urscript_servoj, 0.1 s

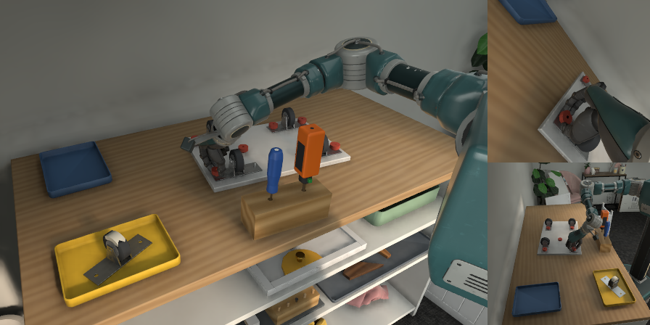R joints 90 31 -104 94 51 -85 87, 608 -120 38, -8 -19 -98, 93 -37 -1, 20, tips 14 30 123, 24 65 125, 6 65 124, -10 40 62, -21 39 56. Torso joints 614. Base. Camera 129 501 557, 46 -71 -54, -83 -55 3
servoj([1.5763, 0.5435, -1.8191, 1.6451, 0.8954, -1.4860, 1.5236])
rq_move(201)
set_thumb([0.014, 0.030, 0.123])
set_index([0.024, 0.065, 0.125])
set_middle([0.006, 0.065, 0.124])
set_ring([-0.010, 0.040, 0.062])
set_little([-0.021, 0.039, 0.056])
set_torso([0.614])
set_base([0.000, 0.000, 0.0000])

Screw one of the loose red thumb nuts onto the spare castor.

servoj([1.5607, 0.3965, -1.7760, 1.4189, 1.0437, -1.7542, 1.8310])
rq_move(241)
set_thumb([0.019, 0.060, 0.111])
set_index([0.022, 0.051, 0.121])
set_middle([0.005, 0.051, 0.119])
set_ring([-0.010, 0.040, 0.060])
set_little([-0.020, 0.039, 0.055])
set_torso([0.607])
set_base([0.000, 0.000, -0.0001])
